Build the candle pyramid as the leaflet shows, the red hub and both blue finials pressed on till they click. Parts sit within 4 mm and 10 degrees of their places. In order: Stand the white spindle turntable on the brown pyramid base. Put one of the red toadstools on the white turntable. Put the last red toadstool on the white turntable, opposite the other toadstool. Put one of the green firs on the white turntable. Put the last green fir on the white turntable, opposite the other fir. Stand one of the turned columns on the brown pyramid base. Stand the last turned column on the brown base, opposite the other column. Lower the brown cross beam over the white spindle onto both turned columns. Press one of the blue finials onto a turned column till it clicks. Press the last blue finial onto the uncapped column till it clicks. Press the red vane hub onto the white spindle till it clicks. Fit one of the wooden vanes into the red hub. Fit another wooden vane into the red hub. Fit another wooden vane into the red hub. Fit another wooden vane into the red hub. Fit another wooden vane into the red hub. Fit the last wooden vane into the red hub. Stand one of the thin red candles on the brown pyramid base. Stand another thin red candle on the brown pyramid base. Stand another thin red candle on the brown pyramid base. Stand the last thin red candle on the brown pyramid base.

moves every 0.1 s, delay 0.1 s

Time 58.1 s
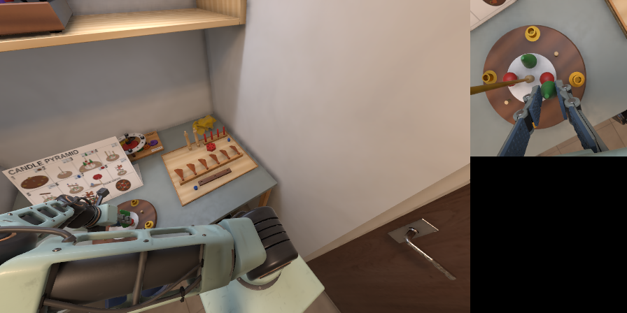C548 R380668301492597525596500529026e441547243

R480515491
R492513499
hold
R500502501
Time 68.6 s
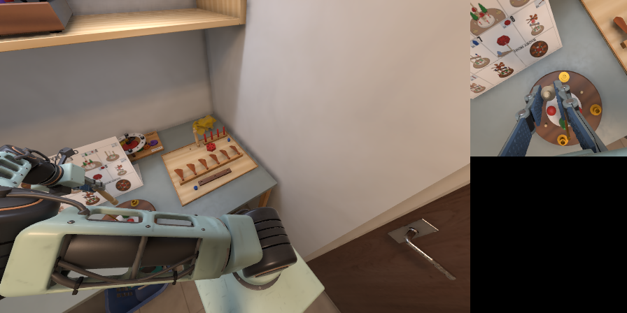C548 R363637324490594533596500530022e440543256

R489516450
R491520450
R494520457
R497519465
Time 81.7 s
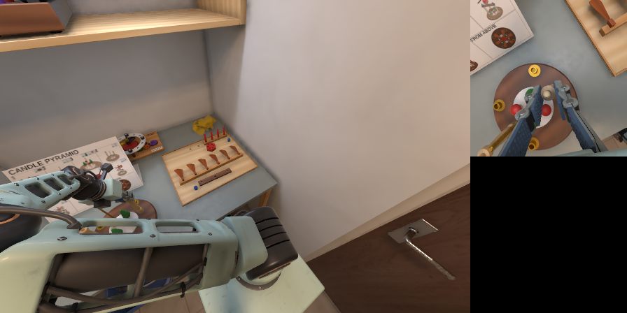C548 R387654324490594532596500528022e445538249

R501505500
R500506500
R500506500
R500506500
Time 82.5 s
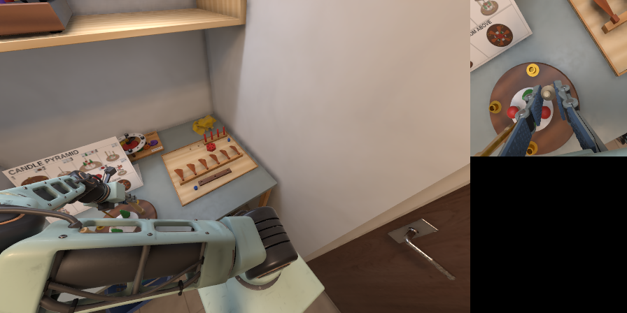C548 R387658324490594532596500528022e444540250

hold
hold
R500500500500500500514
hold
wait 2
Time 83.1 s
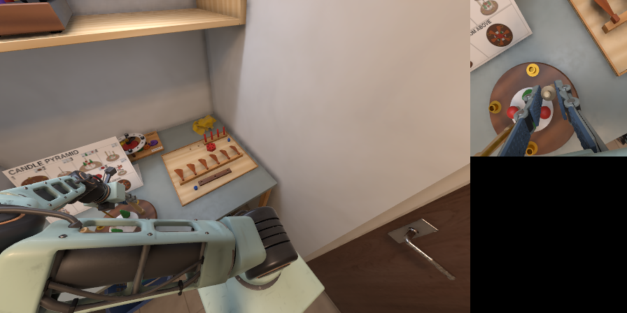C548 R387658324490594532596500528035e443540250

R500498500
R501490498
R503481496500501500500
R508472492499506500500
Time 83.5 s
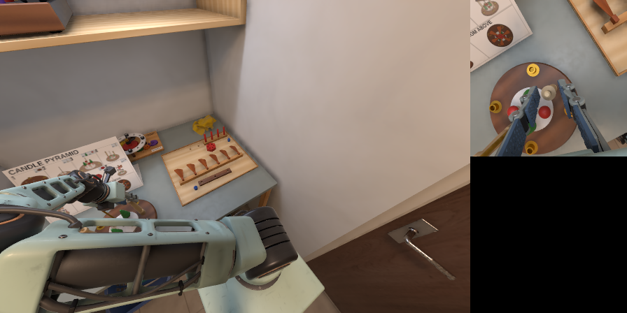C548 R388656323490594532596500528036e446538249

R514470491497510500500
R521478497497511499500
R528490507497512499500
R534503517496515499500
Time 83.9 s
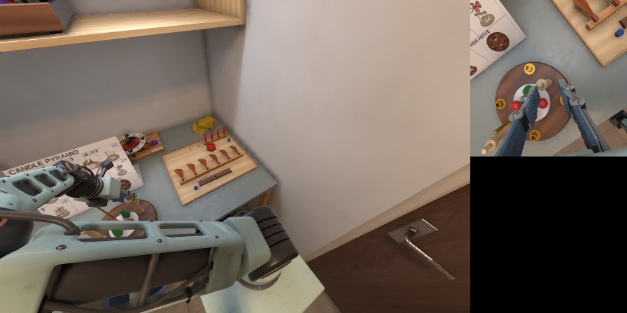C548 R395645321495595530599501515036e451532247

R539512525495517499500e495501516
R541517530495518500500
R539519530496518500500
R539519530496518500500
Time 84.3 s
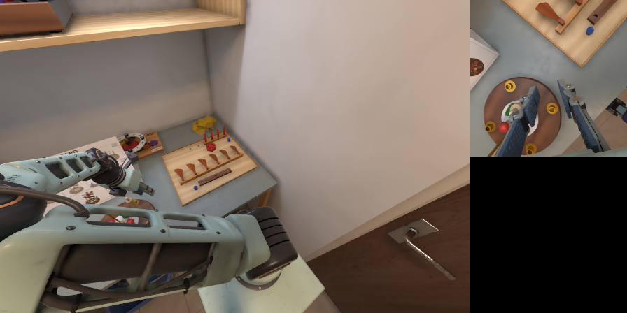C548 R409649330501597525600501493036e450531253

R538519530495518500500
R537518529495518501500
R539519530496518502514e493508535
R538518530496518502500
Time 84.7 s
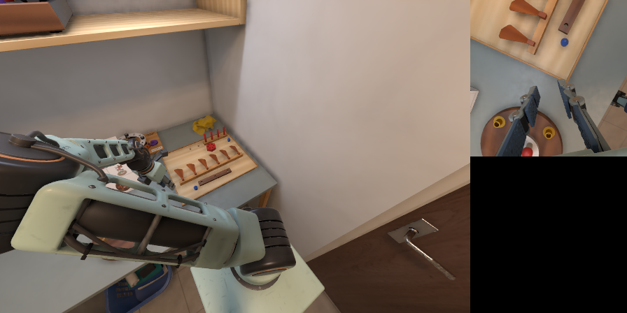C548 R426657344506598517594500466036e446534267

R539519530496518502500
R537519530496518502500
R538518530497518503500
R538518530497518503500
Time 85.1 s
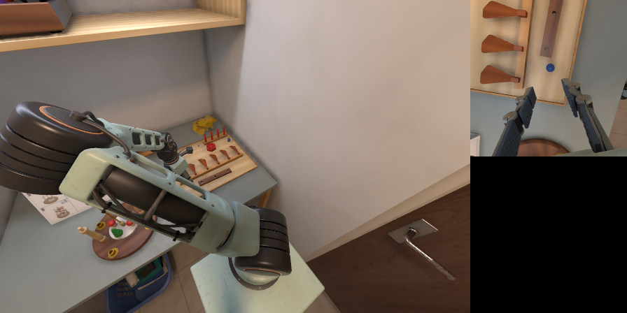C548 R444667358506600508579500439050e445539289

R539518529497518503500e506515543
R538519529497518503500e508517542
R536518529498517503500e512516542
R534516527498515503500e513515538
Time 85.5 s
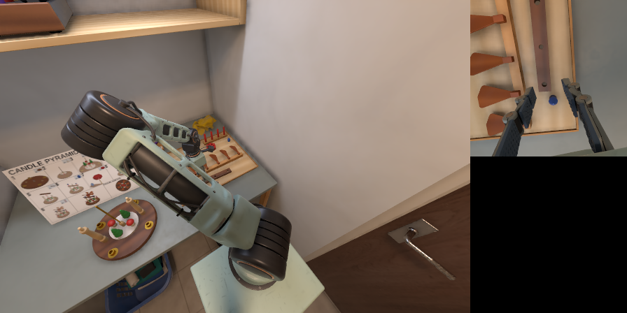C548 R459674369503600502563500422050e447544304

R527512521499511503500e512513530
R519509515500506502500
R511505508
R504502503
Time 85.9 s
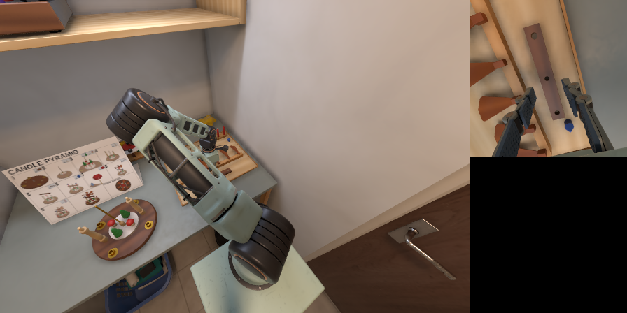C548 R471680379499600499549500413050e452550317

hold
hold
R500500500
hold
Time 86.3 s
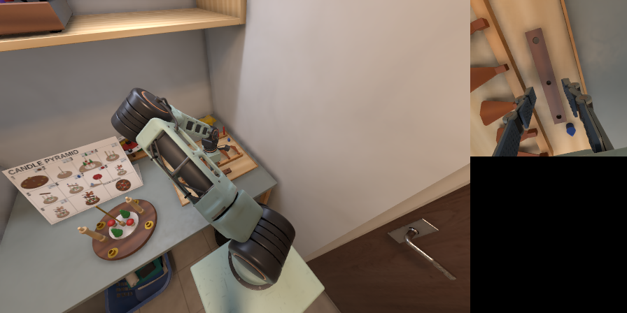C548 R472680380499600500549500413050e452550318

R500502500
R500507501
R500514501500501499500
R500520500
R500520499500500500490
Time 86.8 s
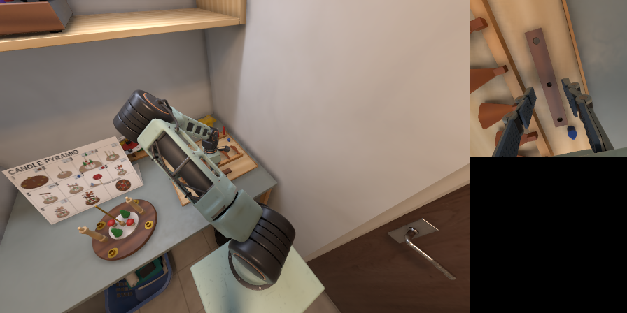C548 R472684380500600500548500412050e451554320

R501514500
R500509500
hold
hold
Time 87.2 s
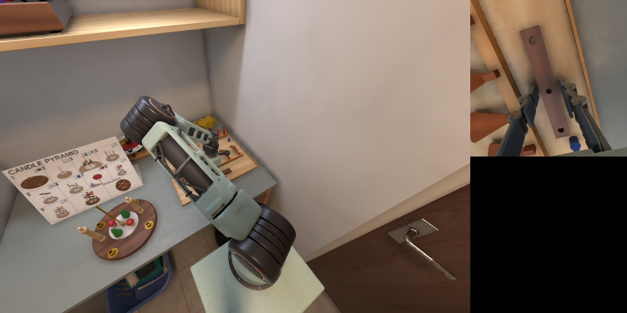C548 R472690380500600500548500412040e452556322

R500500500500500500484
hold
hold
hold
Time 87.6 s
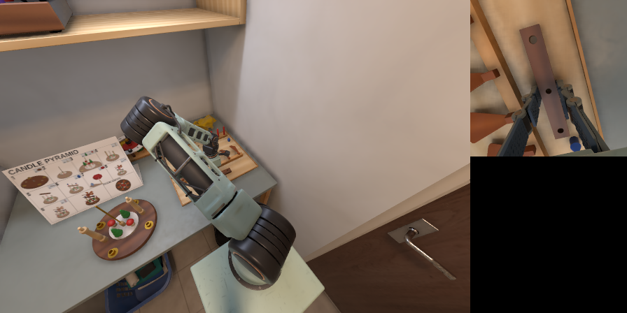C548 R472690380500600500548500412030e452556322

hold
R500500500500500500494
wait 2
R499492500
R496483498
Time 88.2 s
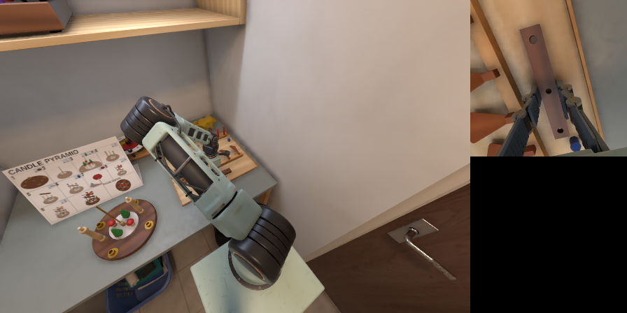C548 R472689380500600500548500412029e452556322

R485475491500499500500
R474472484500498500500e489482471
R465469480500497500500e486481464
R462469478499496500500
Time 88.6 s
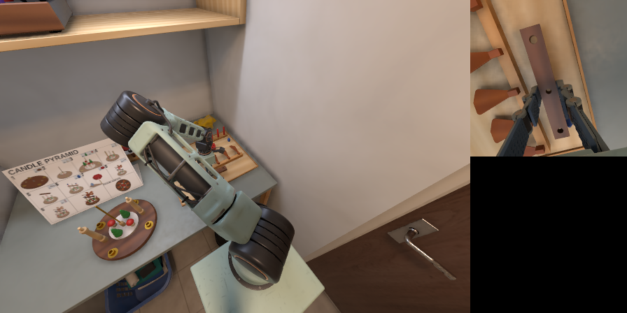C548 R461677374500600500551500414029e448547310

R462470478499496500500
R461470478500496500500
R461470477500496500500
R462470477500496500500e496488465
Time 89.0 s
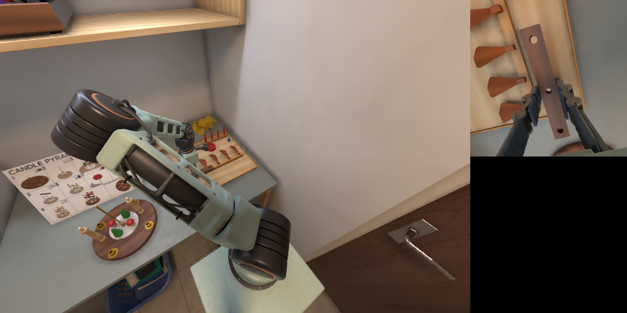C548 R447666365500600501555500417029e446541298

R461469477500496500500
R461471477499497500500
R460471477499497500500
R460473476500496500500
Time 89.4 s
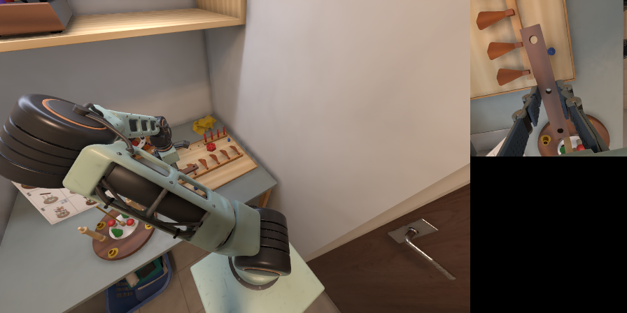C548 R428651354500600500560500420029e446535281

R459473474500496500500
R460474473499496500500e500498476
R460475473499496500500
R460478472500496500500
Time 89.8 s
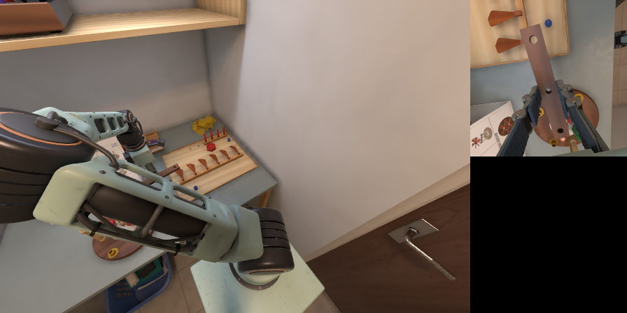C548 R413641344501600500564500423029e446533273

R459480470500496501500
R460484468500496501500
R459487466499496500500
R461491465500497500500e493510484
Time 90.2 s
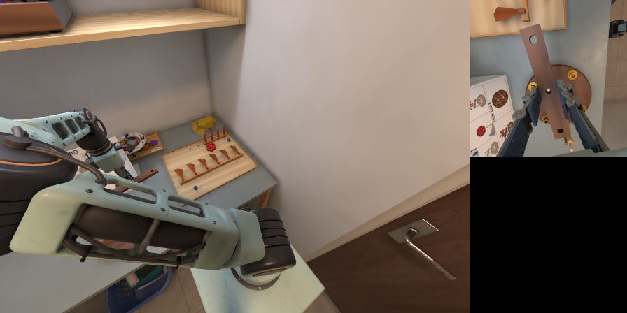C548 R393632329501600501569500428029e445534263

R461493464500497500500e492512484
R462495463e492512487
R466499467e492512491
R472502474e493511493
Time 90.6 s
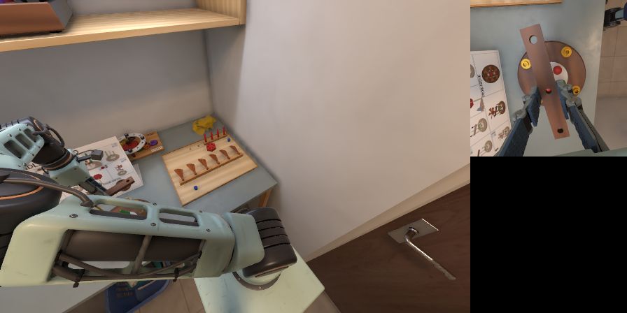C548 R379630315501600501571500430029e443538258

R482505484e495509496
R493509493
hold
R500502500
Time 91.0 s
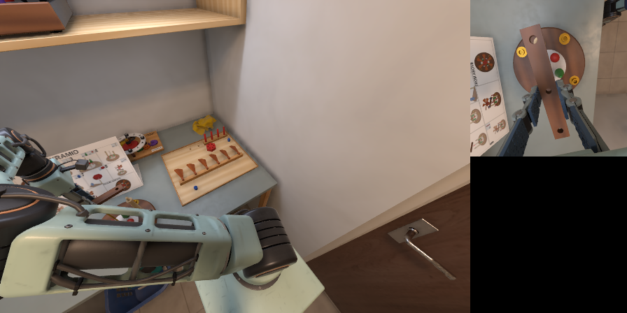C548 R373633309501600501571500429029e440543256

hold
hold
R500502500500499501500
R500504500
R500508500500499500500
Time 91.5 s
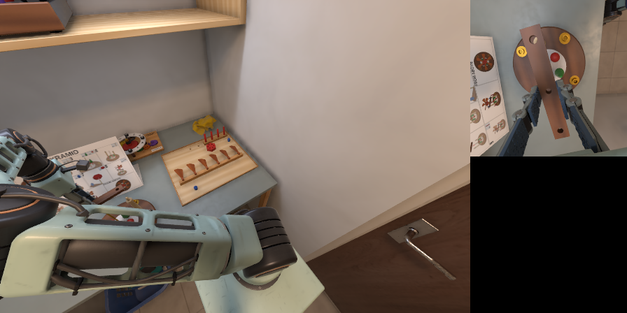C548 R372633309500600501571500430029e440543256

R501512500501499500500
R500516500
R500518499
R500520500
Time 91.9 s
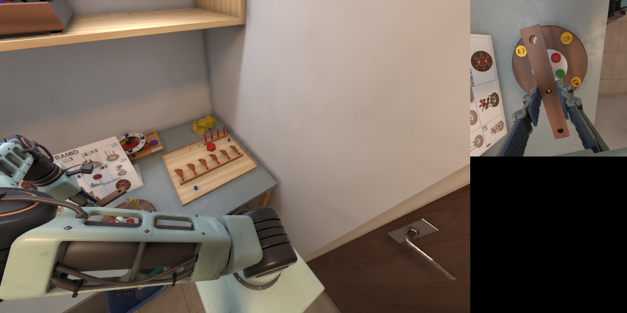C548 R373638309500600501572501431029e440544256

R500520500
R500516500
R500512500
R501506500
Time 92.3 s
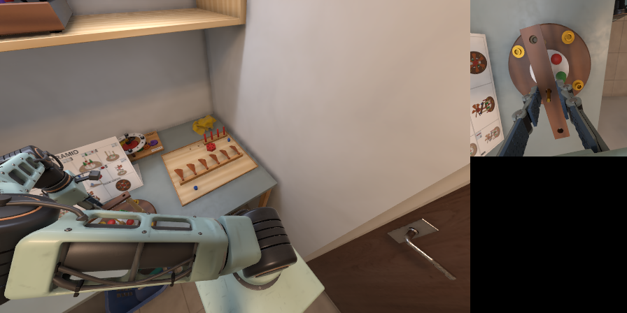C548 R373647309500600501572501431029e438547256

hold
hold
hold
hold
R499502500
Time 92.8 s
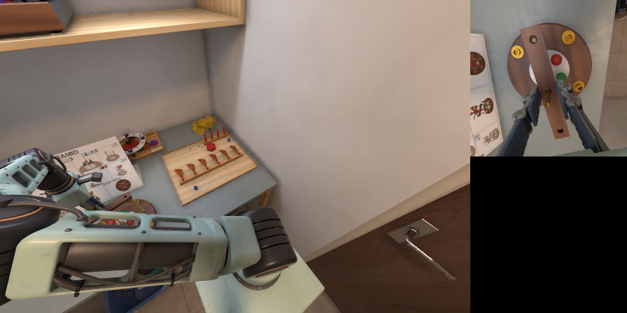C548 R373648309500600501572501431029e437547256

R499505500499499500500
R500506500
R501506501
R501506500
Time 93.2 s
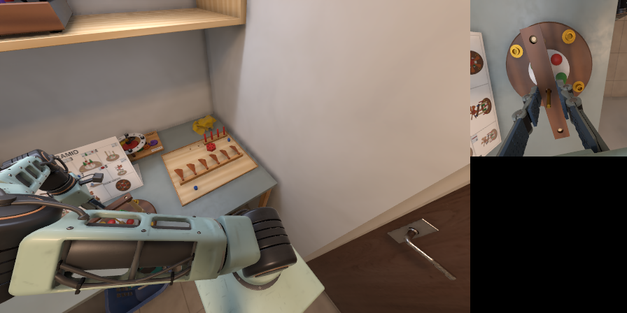C548 R373650309500600501573501431029e437548256

R500506500
R500505500
R500504500
hold
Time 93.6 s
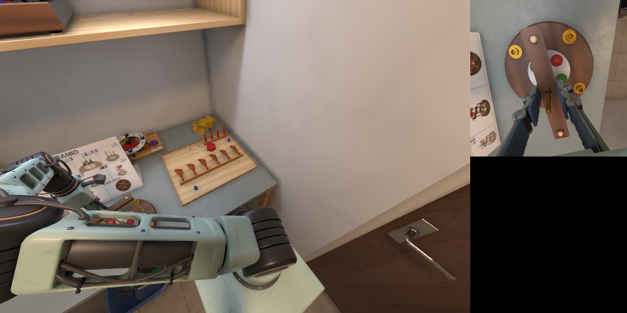C548 R373652309500600501573500431029e436549257

hold
hold
R499500500500500500512
hold
R500500500
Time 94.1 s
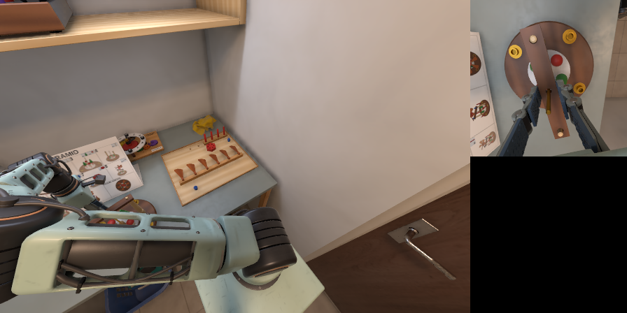C548 R372652309500600501573500431033e436550257

hold
hold
R500495500e500501497
R500486500
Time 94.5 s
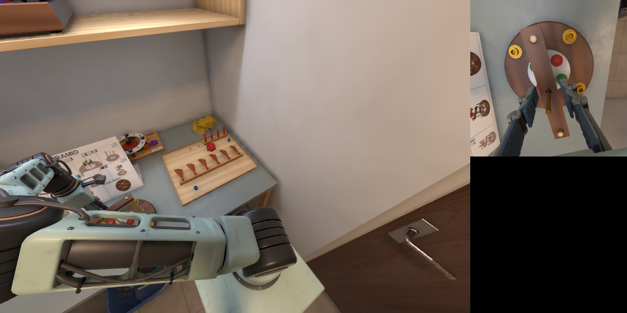C548 R373652309500600501573500431041e436550257

R506479504
R514476510
R526483518
R537494525
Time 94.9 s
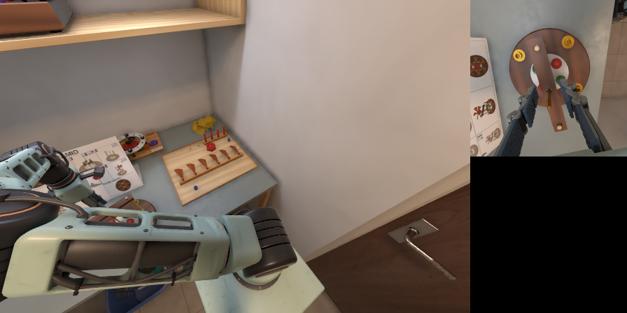C548 R376643312499600501573501431042e439545256

R544504531
R544511531e506489511
R544515530e503493512
R544517530500500499497
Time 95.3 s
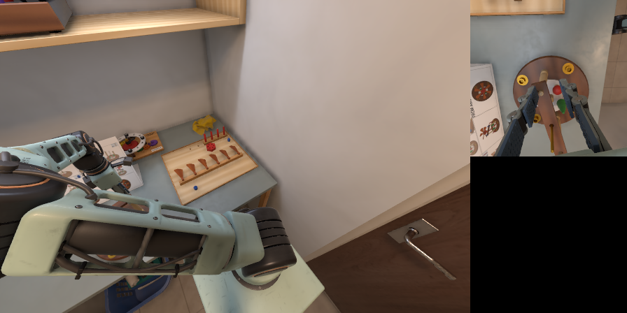C548 R395646324499600500573501431042e443538260

R543517530
R544519530
R543519530
R542518529e501501524
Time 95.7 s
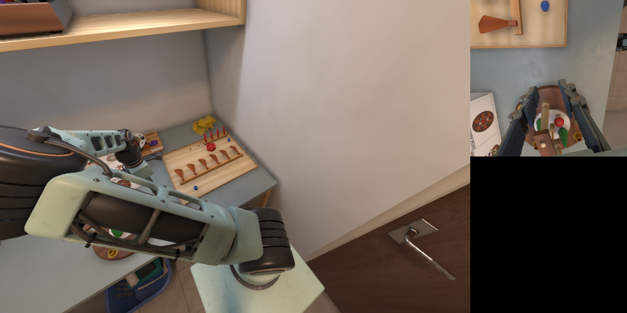C548 R414654337500600500573500431038e444535269

R542519529e501503526
R543521530e501505530
R541523529e501507533
R540527527e501510535
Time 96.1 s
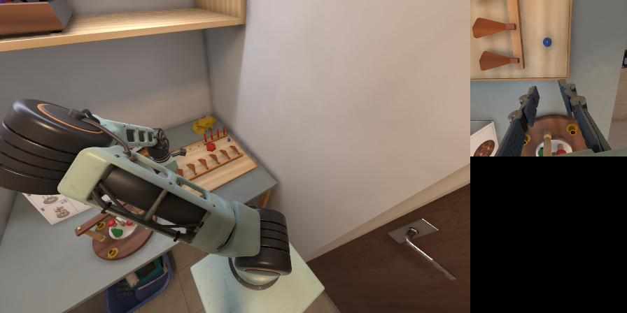C548 R432662350500600500573500432039e445536281

R535530524e500514534
R526531518500499500500e499516530
R516528511
R507520504
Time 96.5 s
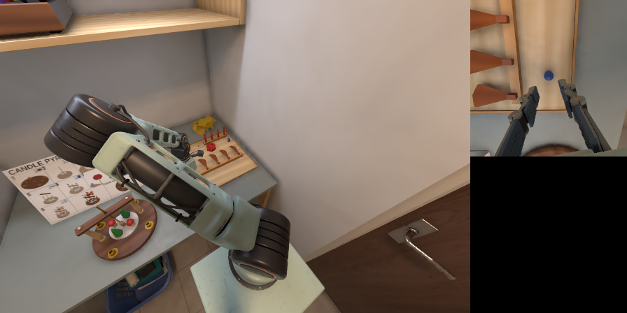C548 R446677360500600499573500432039e445544299

R502510501
R500504500
hold
hold
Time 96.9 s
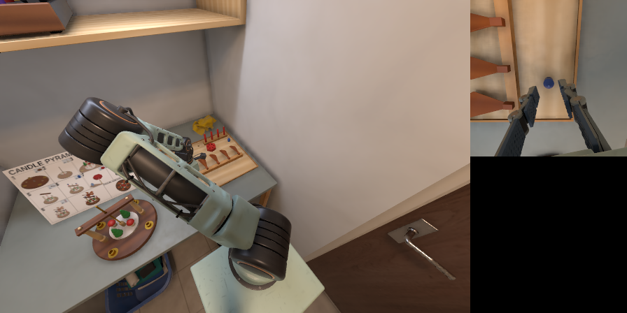C548 R446680360500600499574500432039e444546300

hold
hold
R500506500
R500513500
R500519500
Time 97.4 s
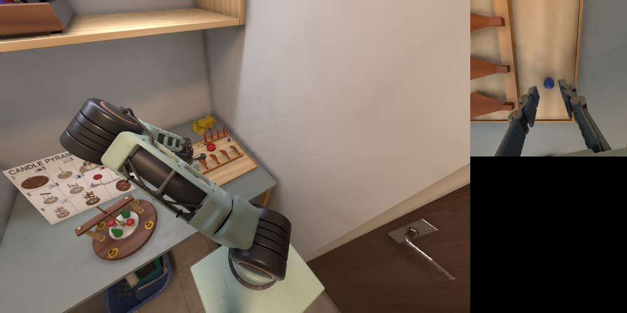C548 R446682360500600500573500432038e444546301

R500521500500500500493
R500516500
R500510499
R500504500
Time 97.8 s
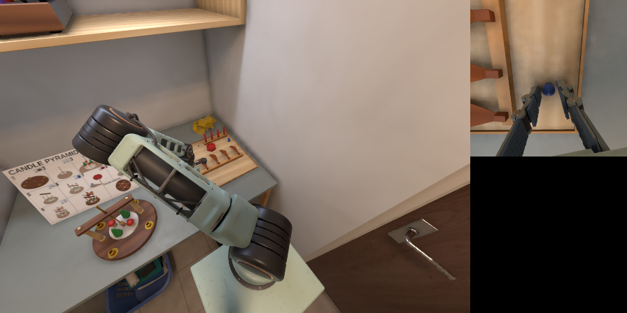C548 R446689360500600499574500432031e443551304

hold
hold
R500500500500500500477
hold
hold
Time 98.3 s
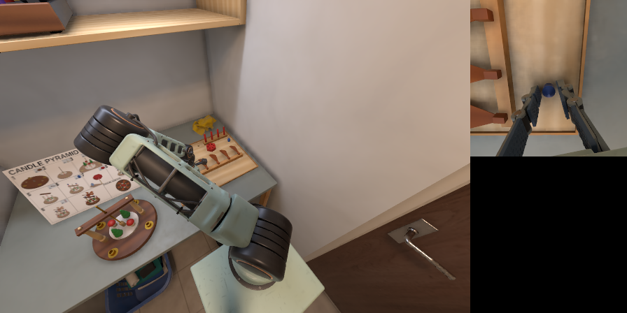C548 R446690360500600500573500432031e443552305

hold
hold
hold
hold
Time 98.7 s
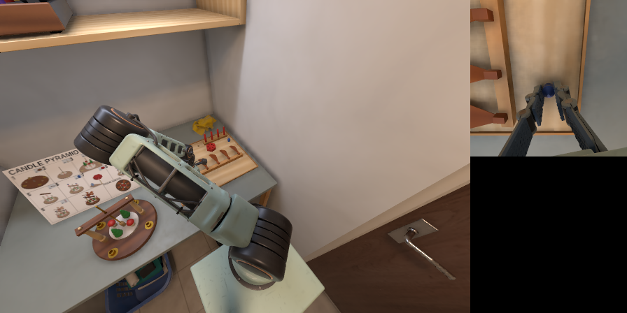C548 R446690360500600500573500432020e443552305

hold
R499492499
R497483496
R492477485
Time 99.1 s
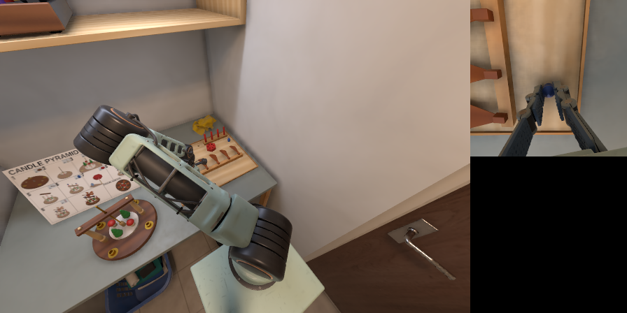C548 R446688360500600500574500432019e443549303

R486475472e498480466
R480476462e497480457
R477479458
R476481456
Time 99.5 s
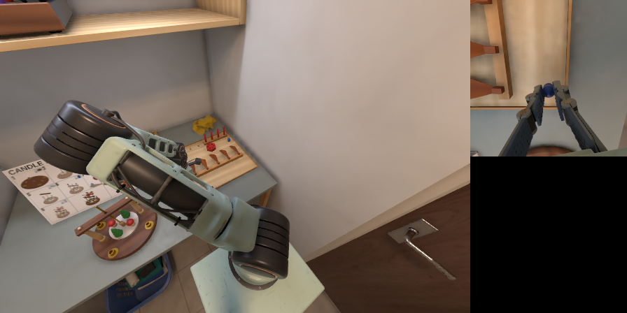C548 R441678349499600500573500432019e443542291

R476481456
R475480456
R475481456
R472481459e507492459
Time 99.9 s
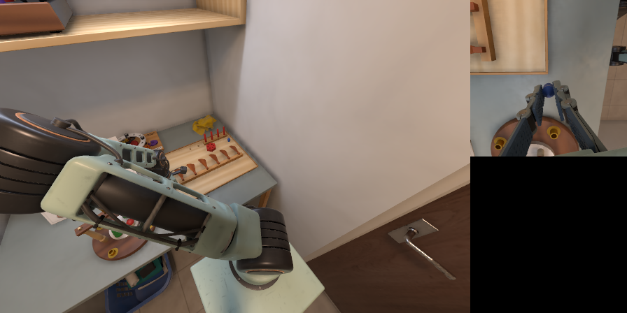C548 R430670330500600500573500432019e445534273

R469481462
R464482464
R461482467
R458483471
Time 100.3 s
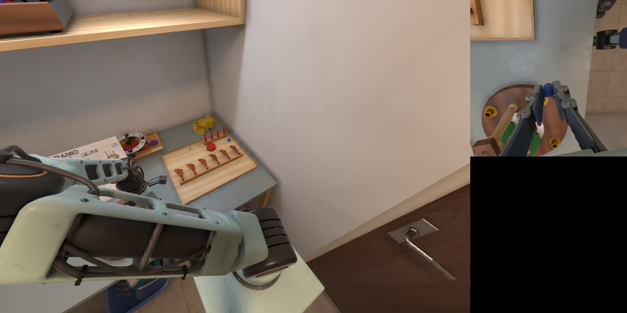C548 R415660312500600500573500432019e449532254

R456484475e497509480
R454484478
R453485481
R451486484
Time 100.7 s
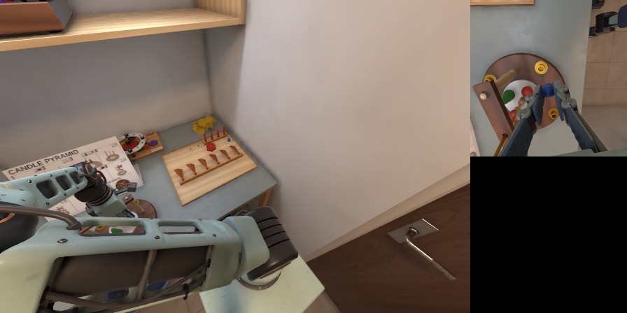C548 R396653301501600500573500432019e447537247

R449486487
R449487490
R450488492e483524507
R454489494
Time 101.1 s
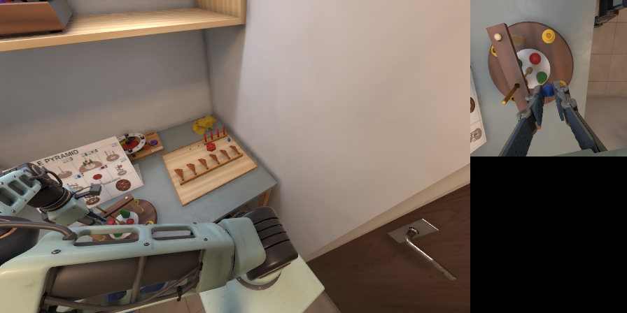C548 R377648296501600500573499432019e442543248

R460491496
R471494498
R482497500
R492498500
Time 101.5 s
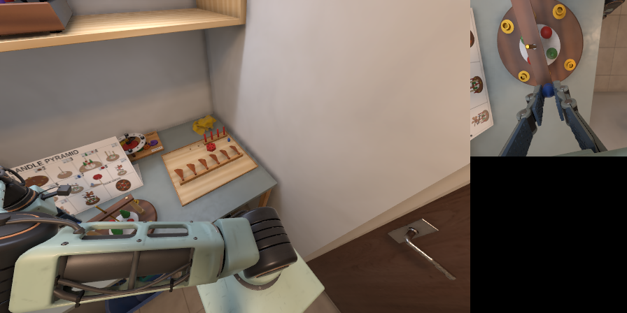C548 R359644294501600500573500432019e435554254

hold
hold
R500500500
R500502500500501500500
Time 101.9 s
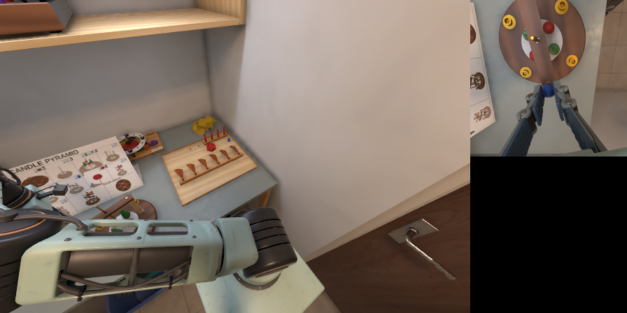C548 R358643294500600500573500432019e434554254

R500505500
R500506499501501500500
R500506499
R500505500
